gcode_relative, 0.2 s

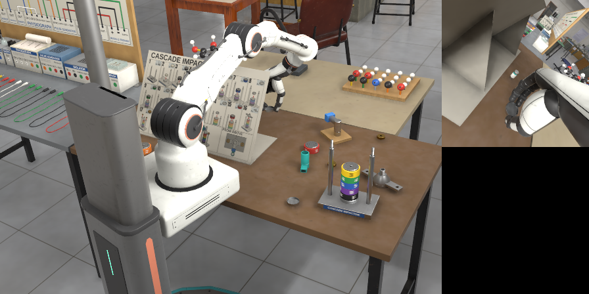R 713 228 87, 0 1 -100, -26 97 1, 33, tips 22 39 176, 34 93 179, 9 92 178, -14 59 83, -31 58 75. Base. Camera -750 -1041 1083, 58 63 -52, 70 -71 -7

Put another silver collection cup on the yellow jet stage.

G91 G1 X-4.2 Y-35.6 Z31.6 A-0.2 B0.1 C-4.5 S17.6
